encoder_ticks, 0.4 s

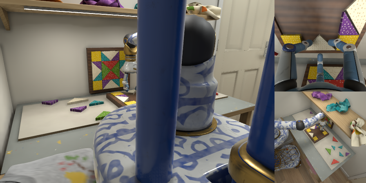R joints 45 84 77 62 -79 81 -46, 645 -158 59, 1 0 -100, 48 88 0, 49, tips 0 -33 146, 29 16 147, -28 16 146. Torso joints 544. Base. Camera -238 275 339, 84 -45 -29, -47 -88 2
2555,3005,2927,2751,1151,2972,1528,49,0,-33,146,29,16,147,-28,16,146,544,0,0,2048

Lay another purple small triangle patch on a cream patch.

2555,2994,2941,2847,1143,2975,1620,50,0,-34,146,29,17,147,-29,16,146,545,0,0,2048
